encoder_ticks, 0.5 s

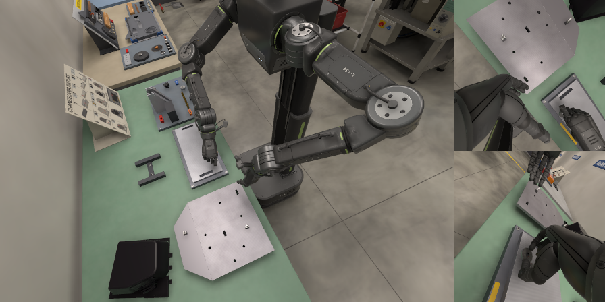R joints 61 0 -103 78 46 -38 19, 410 185 917, 9 -2 -100, 25 97 0, 11, tips 14 22 91, 15 55 91, 6 37 56, -8 33 51, -18 33 46. L joints 77 98 -113 122 89 -35 110, 352 332 1021, 23 -84 -48, -17 -52 84, 81, tips 13 11 103, 17 -89 104, 3 -90 105, -11 -90 102, -24 -88 86. Torso joints 891. Base. Camera 469 699 1701, -13 -56 -82, -92 38 -11
2737,2047,873,2935,2568,1620,2260,11,14,22,91,15,55,91,6,37,56,-8,33,51,-18,33,46,2923,3163,765,3431,3060,1650,3294,81,13,11,103,17,-89,104,3,-90,105,-11,-90,102,-24,-88,86,891,0,0,2048

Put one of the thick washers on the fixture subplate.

2764,2079,883,2973,2596,1609,2245,0,14,26,88,15,49,89,6,37,53,-8,35,48,-18,34,44,2923,3163,765,3431,3060,1650,3295,81,13,10,103,17,-89,104,4,-89,105,-10,-89,103,-24,-88,86,891,0,0,2048
